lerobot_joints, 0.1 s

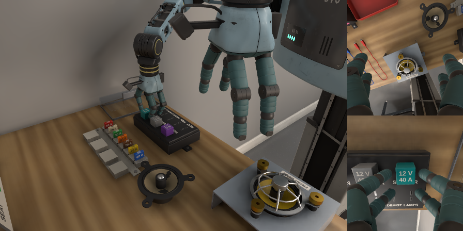R joints 97 58 -122 108 84 -64 117, 436 -268 907, 1 -1 -100, 41 -91 2, 40, tips 18 -28 131, 19 29 131, -19 24 131, -19 -25 131. L joints 113 53 -92 121 -70 97 -20, 377 165 1156, 0 0 -100, 0 -100 0, 112, tips 19 66 131, 19 -66 131, -19 -66 131, -19 66 131. Torso joints 772. Base. Camera 536 452 1328, -21 -83 -52, -97 24 1
{"right_j1.pos": 96.6, "right_j2.pos": 58.3, "right_j3.pos": -121.8, "right_j4.pos": 108.4, "right_j5.pos": 83.6, "right_j6.pos": -64.2, "right_j7.pos": 116.5, "right_grip.pos": 36, "right_thumb_x.pos": 18.4, "right_thumb_y.pos": -27.6, "right_thumb_z.pos": 130.7, "right_index_x.pos": 18.6, "right_index_y.pos": 28.5, "right_index_z.pos": 130.6, "right_middle_x.pos": -18.6, "right_middle_y.pos": 24.5, "right_middle_z.pos": 130.6, "right_ring_x.pos": -18.6, "right_ring_y.pos": -24.6, "right_ring_z.pos": 130.6, "left_j1.pos": 112.5, "left_j2.pos": 52.9, "left_j3.pos": -91.5, "left_j4.pos": 121.4, "left_j5.pos": -69.8, "left_j6.pos": 96.9, "left_j7.pos": -20.4, "left_grip.pos": 100, "left_thumb_x.pos": 18.6, "left_thumb_y.pos": 66.1, "left_thumb_z.pos": 131.0, "left_index_x.pos": 18.6, "left_index_y.pos": -66.1, "left_index_z.pos": 131.1, "left_middle_x.pos": -18.6, "left_middle_y.pos": -66.1, "left_middle_z.pos": 131.1, "left_ring_x.pos": -18.6, "left_ring_y.pos": 66.1, "left_ring_z.pos": 131.0, "t1.pos": 771.9, "forward.pos": 0.0, "left.pos": 0.0, "turn_left.pos": 0.0}

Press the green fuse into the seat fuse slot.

{"right_j1.pos": 99.7, "right_j2.pos": 55.6, "right_j3.pos": -120.7, "right_j4.pos": 106.0, "right_j5.pos": 87.9, "right_j6.pos": -66.8, "right_j7.pos": 115.3, "right_grip.pos": 32, "right_thumb_x.pos": 18.5, "right_thumb_y.pos": -25.4, "right_thumb_z.pos": 130.9, "right_index_x.pos": 18.6, "right_index_y.pos": 25.9, "right_index_z.pos": 130.6, "right_middle_x.pos": -18.6, "right_middle_y.pos": 26.1, "right_middle_z.pos": 130.6, "right_ring_x.pos": -18.6, "right_ring_y.pos": -25.4, "right_ring_z.pos": 130.5, "left_j1.pos": 112.5, "left_j2.pos": 52.9, "left_j3.pos": -91.5, "left_j4.pos": 121.4, "left_j5.pos": -69.8, "left_j6.pos": 96.8, "left_j7.pos": -20.4, "left_grip.pos": 100, "left_thumb_x.pos": 18.6, "left_thumb_y.pos": 66.1, "left_thumb_z.pos": 131.0, "left_index_x.pos": 18.6, "left_index_y.pos": -66.1, "left_index_z.pos": 131.1, "left_middle_x.pos": -18.6, "left_middle_y.pos": -66.1, "left_middle_z.pos": 131.1, "left_ring_x.pos": -18.6, "left_ring_y.pos": 66.1, "left_ring_z.pos": 131.0, "t1.pos": 772.1, "forward.pos": -0.2, "left.pos": -0.1, "turn_left.pos": 0.0}
